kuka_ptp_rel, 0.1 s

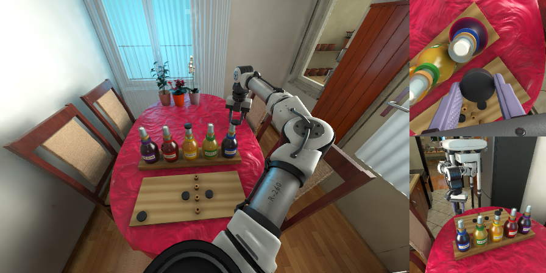R joints 61 109 -93 65 108 -95 37, 795 -286 1077, 0 0 -100, -53 -85 0, 41. Torso joints 664. Base. Head -11 40. Camera 253 -17 1465, 75 -15 -64, -20 -98 0

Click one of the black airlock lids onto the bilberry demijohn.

PTP_REL {A1 -1.94, A2 -0.76, A3 -0.77, A4 -3.13, A5 -0.50, A6 0.17, A7 -1.31}
GRIP(20.3)
SET_torso({t1 0.8})
